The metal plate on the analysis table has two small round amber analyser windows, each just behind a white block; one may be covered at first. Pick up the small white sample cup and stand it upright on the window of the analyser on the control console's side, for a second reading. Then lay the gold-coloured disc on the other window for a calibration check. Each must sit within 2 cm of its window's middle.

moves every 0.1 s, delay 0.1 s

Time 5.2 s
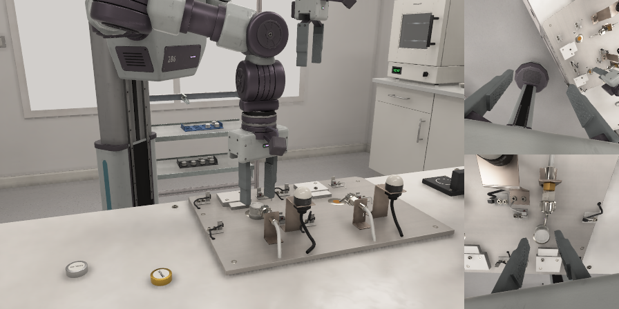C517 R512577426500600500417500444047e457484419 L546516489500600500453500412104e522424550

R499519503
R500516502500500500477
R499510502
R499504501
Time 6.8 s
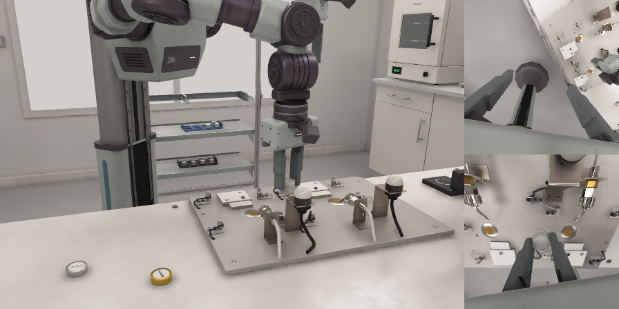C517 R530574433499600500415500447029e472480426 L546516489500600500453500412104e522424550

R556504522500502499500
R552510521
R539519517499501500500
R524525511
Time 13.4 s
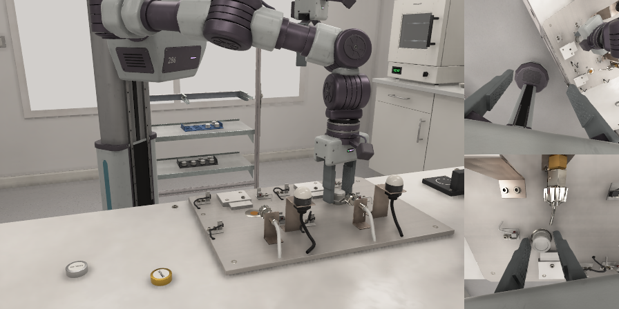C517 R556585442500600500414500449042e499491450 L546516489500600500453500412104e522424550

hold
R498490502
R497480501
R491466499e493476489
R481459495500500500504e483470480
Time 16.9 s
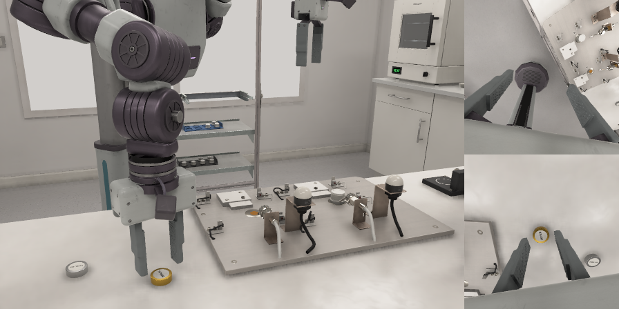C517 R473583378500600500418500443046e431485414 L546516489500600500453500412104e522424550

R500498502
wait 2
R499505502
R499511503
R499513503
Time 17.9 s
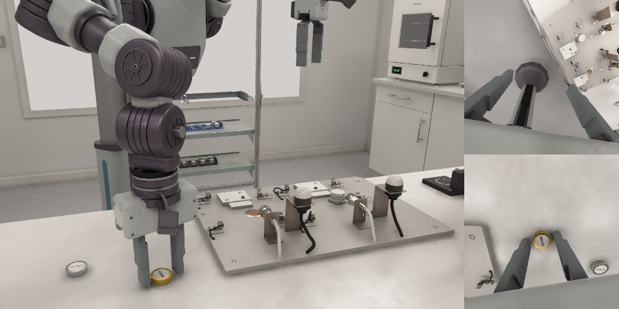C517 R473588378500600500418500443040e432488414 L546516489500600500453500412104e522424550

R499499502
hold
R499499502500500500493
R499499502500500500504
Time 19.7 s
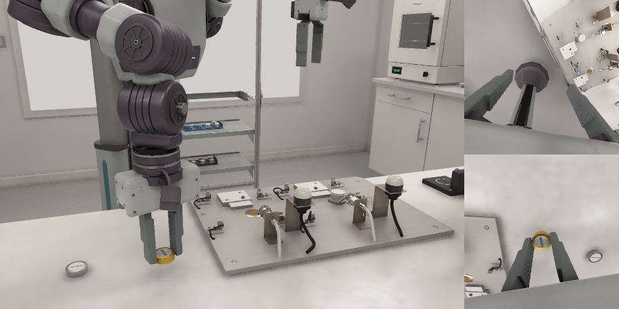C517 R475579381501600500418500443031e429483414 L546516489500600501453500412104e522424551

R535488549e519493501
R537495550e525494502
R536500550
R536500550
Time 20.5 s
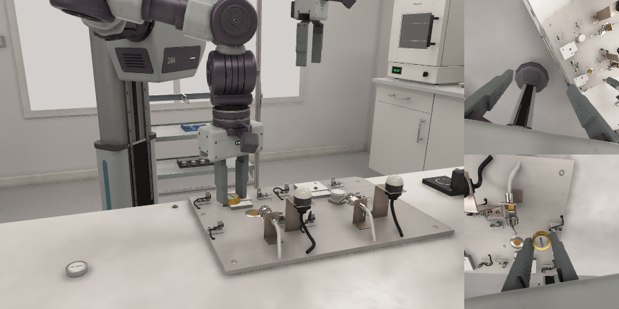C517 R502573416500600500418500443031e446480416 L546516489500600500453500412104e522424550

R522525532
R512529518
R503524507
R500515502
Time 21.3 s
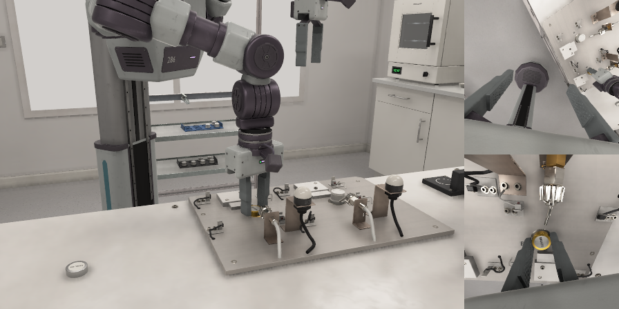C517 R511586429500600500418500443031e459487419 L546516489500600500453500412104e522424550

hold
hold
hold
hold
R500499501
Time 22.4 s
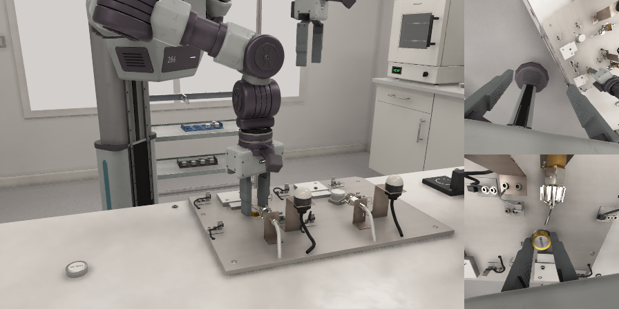C517 R511586429500600500418500443032e459487419 L546516489500600500453500412104e522424550

hold
R500495502
R500489502
R500477502
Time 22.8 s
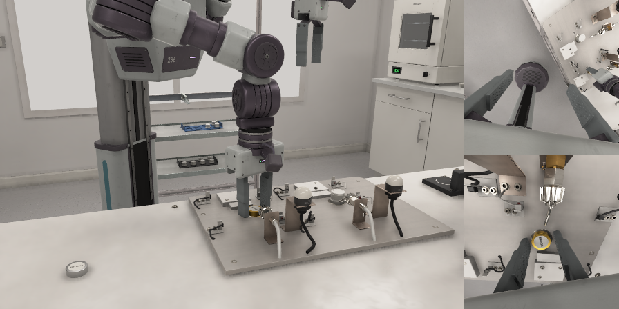C517 R511586429500600500418500443044e459486419 L546516489500600500453500412104e522424550

R499465502
R498457506e497472501
R496455512e498466503
R495462516e499476503
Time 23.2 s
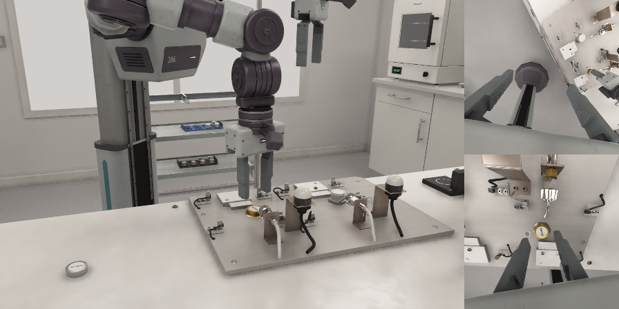C517 R511574430501600500418501443044e457480419 L546516489500600501453500412104e522424550

R495473516e498503499
R496485512e500517498
Re500514498
R499499502
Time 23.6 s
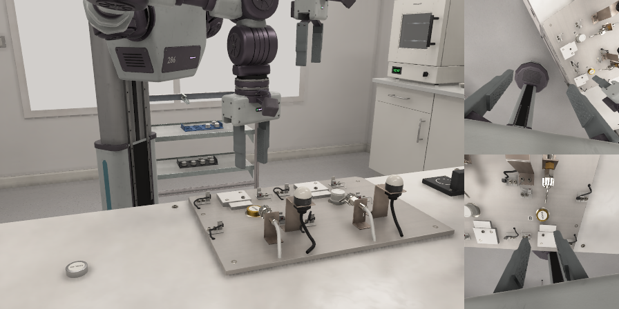C517 R510562435501600500418501443044e455476419 L546516489500600500453500412104e522424550

hold
hold
hold
hold
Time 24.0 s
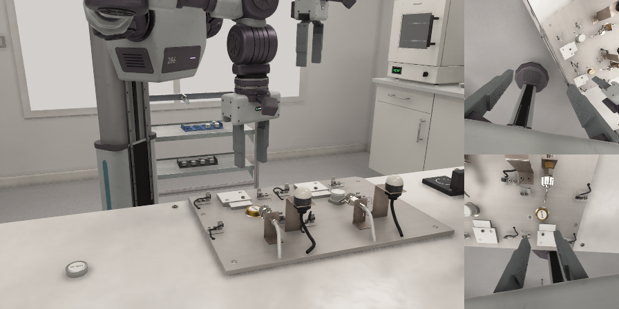C517 R509562435500600500418500443044e455478419 L546516489500600501453500412104e522424550

hold
R500499502
hold
hold
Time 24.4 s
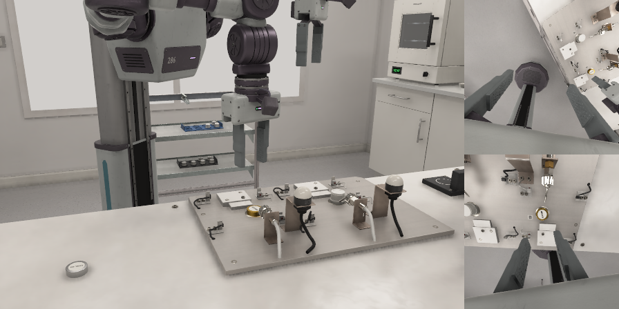C517 R509562435500600500418500443044e455478419 L546516489500600500453500412104e522424550

hold
hold
hold
hold
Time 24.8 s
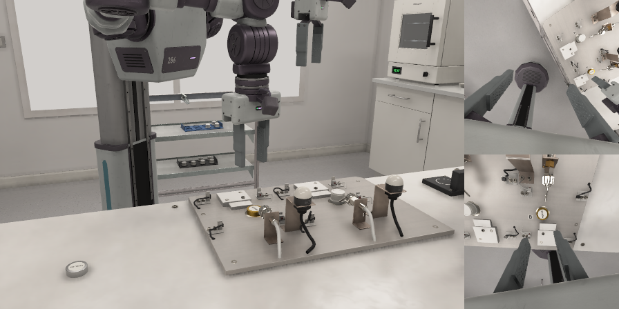C517 R510562435500600500418500443044e455478419 L546516489500600500453500412104e522424550

hold
hold
hold
hold
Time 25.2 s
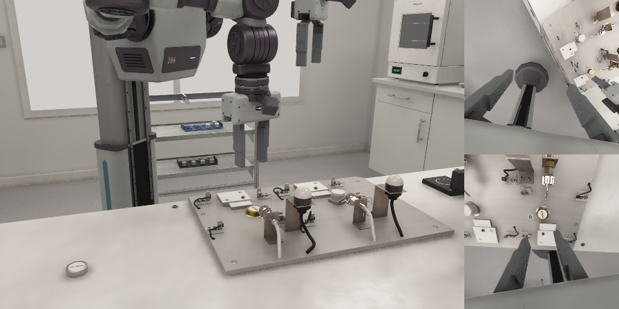C517 R510562435500600500418500443044e455478419 L546516489500600500453500412104e522424550

done
